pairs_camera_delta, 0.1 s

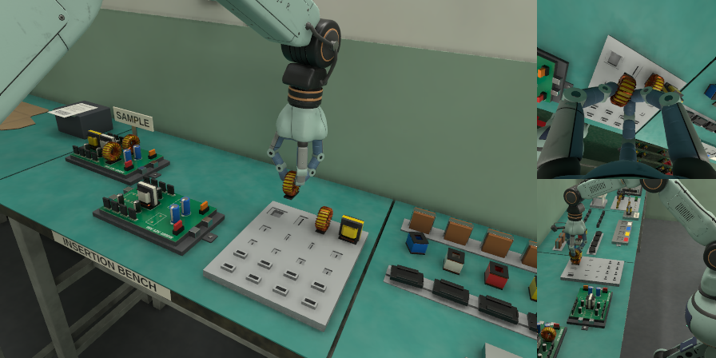R 53 -2 695, -6 87 48, 88 28 -40, 15, tips 0 -22 146, 7 10 141, -7 10 141. Base. Camera 432, 6 -87 -48

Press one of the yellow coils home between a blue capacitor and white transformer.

position x=-52 y=-35 z=-14 rotation rx=+0.2 ry=+0.7 rz=+0.9 grip=-15 thumb thumb_x=+0 thumb_y=+21 thumb_z=-10 index index_x=-12 index_y=-13 index_z=-10 middle middle_x=+11 middle_y=-12 middle_z=-9
